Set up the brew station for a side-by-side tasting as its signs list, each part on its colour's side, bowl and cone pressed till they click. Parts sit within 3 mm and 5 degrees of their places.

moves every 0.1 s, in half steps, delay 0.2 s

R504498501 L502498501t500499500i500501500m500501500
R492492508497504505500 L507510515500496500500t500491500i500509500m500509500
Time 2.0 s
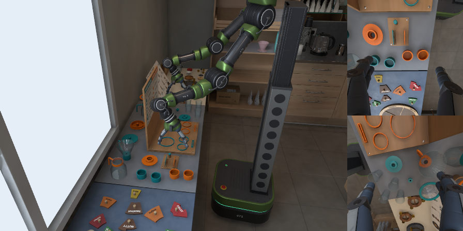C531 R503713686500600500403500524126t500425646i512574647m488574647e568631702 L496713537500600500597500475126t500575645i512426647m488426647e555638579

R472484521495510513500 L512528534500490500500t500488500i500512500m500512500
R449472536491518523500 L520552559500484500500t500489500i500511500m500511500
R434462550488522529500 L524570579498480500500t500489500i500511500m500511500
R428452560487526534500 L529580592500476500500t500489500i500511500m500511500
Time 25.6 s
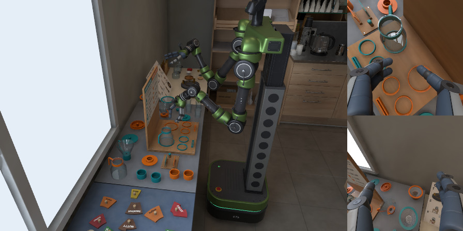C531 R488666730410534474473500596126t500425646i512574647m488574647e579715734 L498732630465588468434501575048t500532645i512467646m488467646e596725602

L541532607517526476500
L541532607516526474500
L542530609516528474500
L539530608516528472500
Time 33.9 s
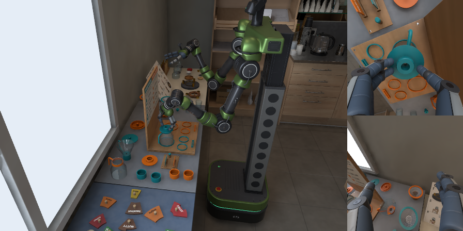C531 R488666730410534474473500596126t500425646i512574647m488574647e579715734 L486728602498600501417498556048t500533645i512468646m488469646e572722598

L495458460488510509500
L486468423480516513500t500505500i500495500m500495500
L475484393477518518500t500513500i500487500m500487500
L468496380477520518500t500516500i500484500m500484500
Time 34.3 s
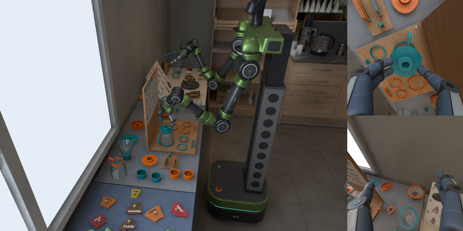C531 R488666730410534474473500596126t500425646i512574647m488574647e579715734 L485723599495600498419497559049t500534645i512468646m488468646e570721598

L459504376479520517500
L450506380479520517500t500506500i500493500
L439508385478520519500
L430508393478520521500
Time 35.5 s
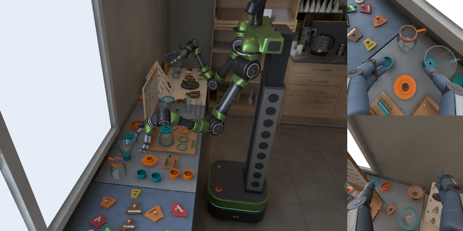C531 R488666730410534474473500596126t500425646i512574647m488574647e579715734 L445725546450582471449499586082t500550645i512451646m488451646e555712581

L457502467493504514500
L482498486
L498498499
hold
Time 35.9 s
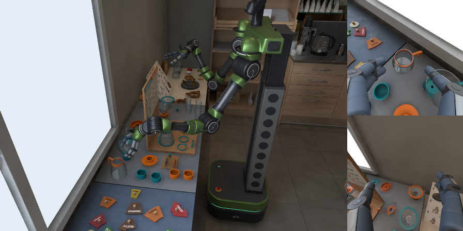C531 R488666730410534474473500596126t500425646i512574647m488574647e579715734 L430726537438572469455499589082t500550645i512451646m488451646e548707576

hold
hold
hold
hold
L503498503
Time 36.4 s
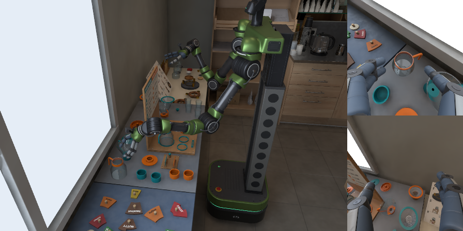C531 R488666730410534474473500596126t500425646i512574647m488574647e579715734 L429726537437571469455499590082t500550645i512451646m488451646e548707576

hold
hold
hold
L490518492t500495500i500505500m500505500
L476538485498502500500i500504500m500503500
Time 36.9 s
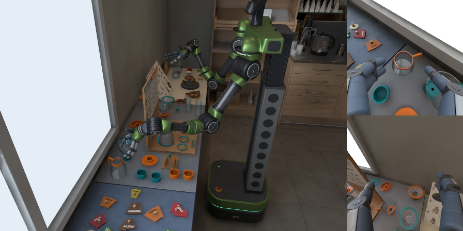C531 R488666730410534474473500596126t500425646i512574647m488574647e579715734 L429726537437571469455499590082t500550645i512451646m488451646e548707576

L468554479t500488500i500510500m500509500
L466556479t500497500i500503500m500503500
L471550482t500501500
L476538487t500503500
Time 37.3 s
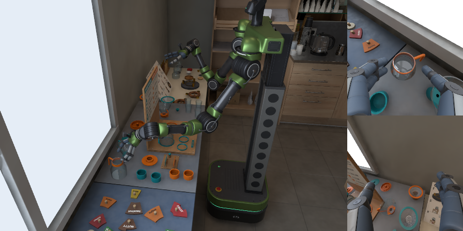C531 R488666730410534474473500596126t500425646i512574647m488574647e579715734 L425733534436571469456500590068t500542645i512457646m488457646e545705575

L488522493t500502500
hold
hold
L502498501t500495500i500505500m500504500
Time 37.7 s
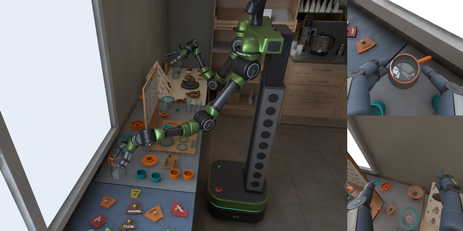C531 R488666730410534474473500596126t500425646i512574647m488574647e579715734 L421740532436571469456500590070t500544645i512457646m488457646e542701572

Lm500505500
Lt500495500i500505500m500505500
Lt500495500i500505500m500505500
Lt500495500i500505500m500505500
Lt500495500i500505500m500500501
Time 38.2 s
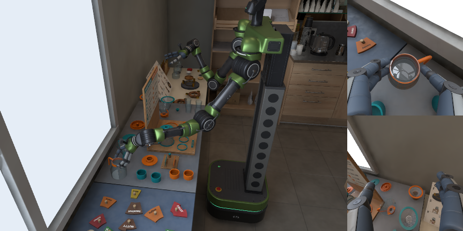C531 R488666730410534474473500596126t500425646i512574647m488574647e579715734 L421740532436570469456500590061t500539645i512462646m488461646e541701572

Li500502500m500503500
Lt500487498i500509499m500510499
Lt500478495i500516497m500518497
Lt500475493i500519496m500520496
Lt500475493i500520496m500521496
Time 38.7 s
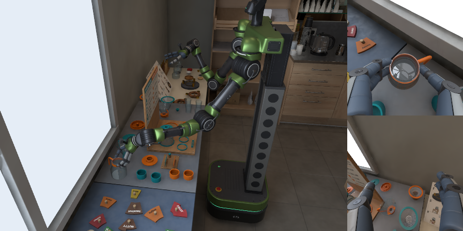C531 R488666730410534474473500596126t500425646i512574647m488574647e579715734 L421740532436571469456500590056t500537645i512464646m488463647e541701572

hold
hold
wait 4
L514470497500496500500
L531444493500494500500
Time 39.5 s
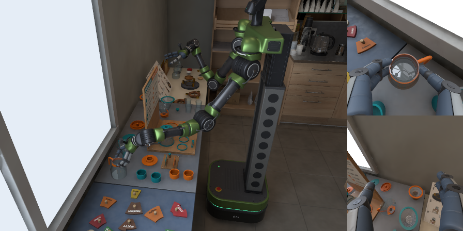C531 R488666730410534474473500596126t500425646i512574647m488574647e579715734 L421740532436571469456500590054t500535645i512465646m488463647e541701572

L559420490500494500500
L589416494500496500500
L605416500
L613420511500502500500
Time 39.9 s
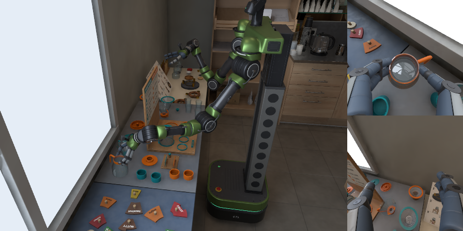C531 R488666730410534474473500596126t500425646i512574647m488574647e579715734 L425733531437571467454500589054t500535645i512465646m488463647e545704573

L613424525500508498500
L609428538500510498500
L605432554500514498500
L600436567500518500500
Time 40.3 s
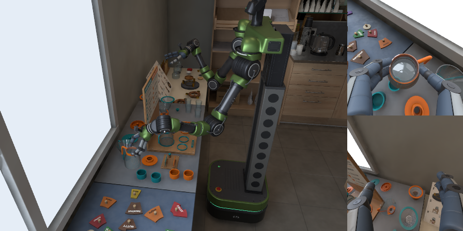C531 R488666730410534474473500596126t500425646i512574647m488574647e579715734 L445718532437571468455500589054t500535645i512465646m488463647e556711576

L593442581500522500500
L587446591500524500500
L577452601500524498500
L568458609500526498500
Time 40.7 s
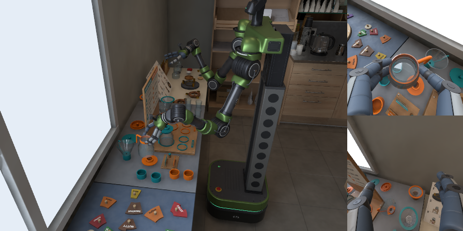C531 R488666730410534474473500596126t500425646i512574647m488574647e579715734 L463707543434571474464501593054t500535645i512465646m488463647e565717580

L560464616500528500500
L555470621500528500500
L548476627502528500500
L542482628502530500500
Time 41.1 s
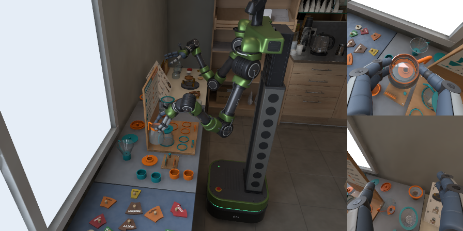C531 R488666730410534474473500596126t500425646i512574647m488574647e579715734 L475699562432571484478502598054t500535645i512465646m488463647e571720585

L536488629502530500500
L532494630500530500500t500477494m500522495
L526500631500528500500
L524506632500528500500
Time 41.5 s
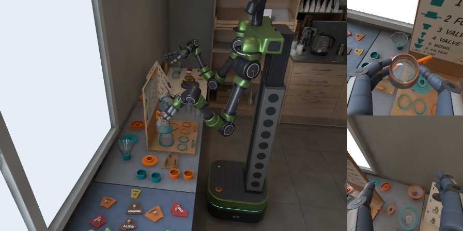C531 R488666730410534474473500596126t500425646i512574647m488574647e579715734 L483696585430571496496501600054t500535645i512465646m488463647e575722591

L522512630502528500500
L520520631502528500500
L519532627502528500500
L518544623500526500500
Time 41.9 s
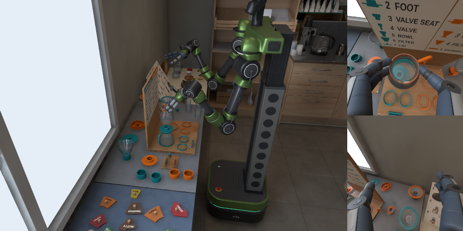C531 R488666730410534474473500596126t500425646i512574647m488574647e579715734 L488697609430571507513502599054t500535645i512465646m488463647e579723597

L516558615500524500500
L516574605500522500500
L515592585500520500500
L515606564502516500500
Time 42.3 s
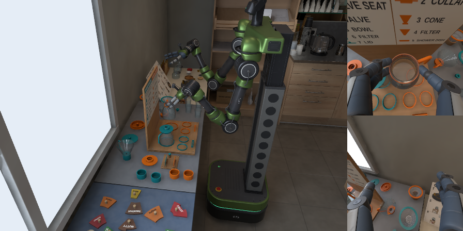C531 R488666730410534474473500596126t500425646i512574647m488574647e579715734 L491705632433572518528502596054t500535645i512465646m488463647e585724602

L511604540502512500500
L509592521500508502500
L503558505500506502500
hold
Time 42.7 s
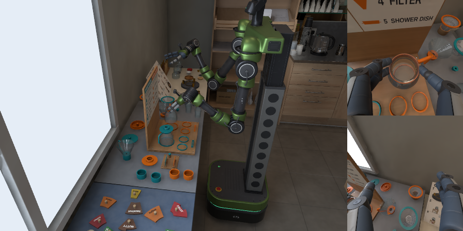C531 R488666730410534474473500596126t500425646i512574647m488574647e579715734 L493723645435572525538502592054t500535645i512465646m488463647e596725602

L502504500
hold
hold
L501504498500500498500
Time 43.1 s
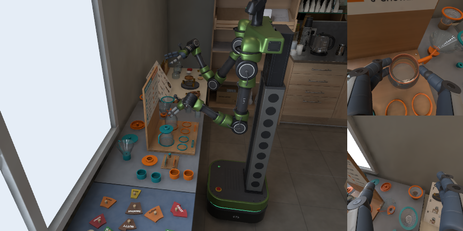C531 R488666730410534474473500596126t500425646i512574647m488574647e579715734 L493730646436572527541502591054t500535645i512465646m488463647e600725601

L501510498501500498500
L500516498
L501518498
L501518498
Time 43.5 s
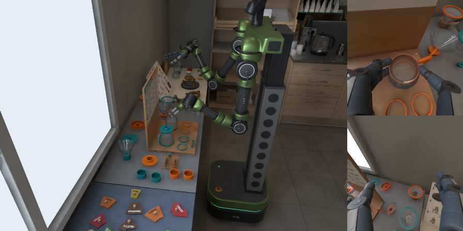C531 R488666730410534474473500596126t500425646i512574647m488574647e579715734 L493732646436572527541501591054t500535645i512465646m488463647e600725601

L504518499
hold
L502504500
hold
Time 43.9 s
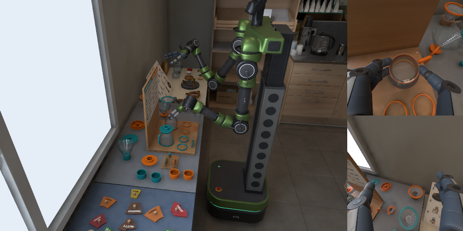C531 R488666730410534474473500596126t500425646i512574647m488574647e579715734 L493735646436572527541501591054t500535645i512465646m488463647e601725601

hold
L504502499t500488498i500511498m500511498
Lt500499500i500500501m500500501
Lt500501500i500499500m500499500
Lt500503500i500498500m500498500
Lt500504500i500497500m500497500
Lt500508500i500494500m500493500
Li500493500m500494500
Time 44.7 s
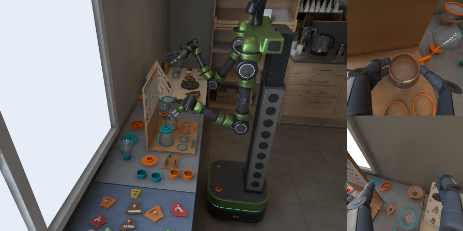C531 R488666730410534474473500596126t500425646i512574647m488574647e579715734 L493736646436572527540501591060t500538645i512462647m488460647e602725601

Li500495500m500497500
Li500498500
Lm500501500
Li500501500
hold
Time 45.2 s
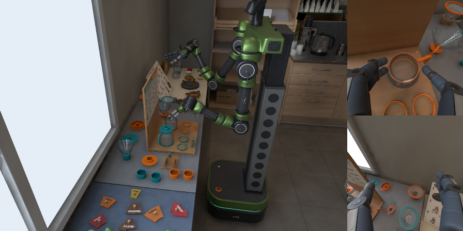C531 R488666730410534474473500596126t500425646i512574647m488574647e579715734 L494736646436572527541501591072t500545645i512456647m488456647e602725601

hold
hold
hold
L500500498
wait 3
L513480493
L524460488500498500500
L533446482500494498500
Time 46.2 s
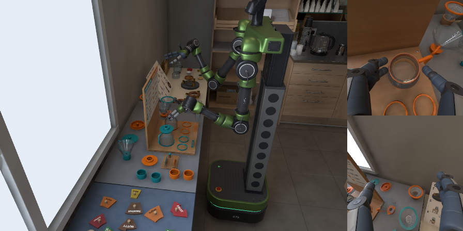C531 R488666730410534474473500596126t500425646i512574647m488574647e579715734 L493736646436572527541501591072t500545645i512456647m488456647e602725601

L531444474497486495500t500496501i500504500m500504500
L522450452496476491500i500505500
L510458426497466488500t500498501i500501500m500500499
L498466402497462486500t500492499i500505499m500505499
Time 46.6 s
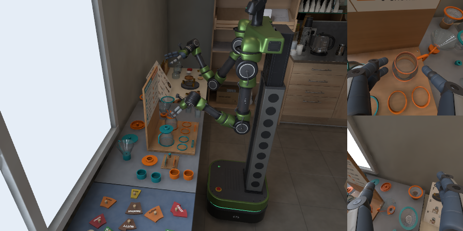C531 R488666730410534474473500596126t500425646i512574647m488574647e579715734 L498727642436574523535501594069t500543645i512458647m488457647e603725600

L490472385497460486500t500499500i500501500m500502500
L484478378498460484500t500491499i500507500m500508500
L481484375498460484500t500502500i500499500m500500501
L477488376500460484500i500499500m500499500
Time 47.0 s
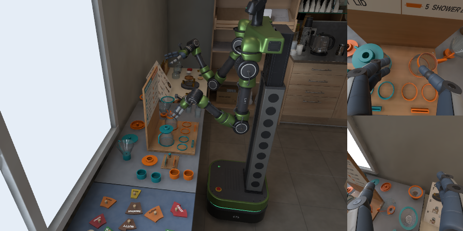C531 R488666730410534474473500596126t500425646i512574647m488574647e579715734 L498721624439579507513501599060t500539645i512461646m488461646e601725601

L475494374500462484500
L471498375500462484500
L469502376502462481500t500501500
L464510381503462479500
